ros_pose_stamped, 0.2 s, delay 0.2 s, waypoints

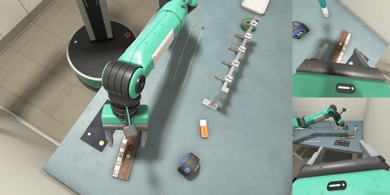R 626 -299 289, 39 88 -28, 92 -39 7, 110. L 848 91 124, 51 -10 -85, -20 -98 0, 80. Camera 916 110 656, -33 11 -94, 20 98 4
right_pose: {position: {x: 0.6263, y: -0.2993, z: 0.2889}, orientation: {x: -0.653, y: -0.461, z: -0.517, w: 0.307}}
right_gripper: {position: 0.1100}
left_pose: {position: {x: 0.8482, y: 0.0906, z: 0.1244}, orientation: {x: 0.958, y: -0.096, z: 0.270, w: 0.026}}
left_gripper: {position: 0.0797}

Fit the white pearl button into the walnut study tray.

right_pose: {position: {x: 0.6269, y: -0.2987, z: 0.2888}, orientation: {x: -0.653, y: -0.461, z: -0.517, w: 0.307}}
left_pose: {position: {x: 0.8460, y: 0.0918, z: 0.1286}, orientation: {x: 0.958, y: -0.103, z: 0.268, w: 0.025}}
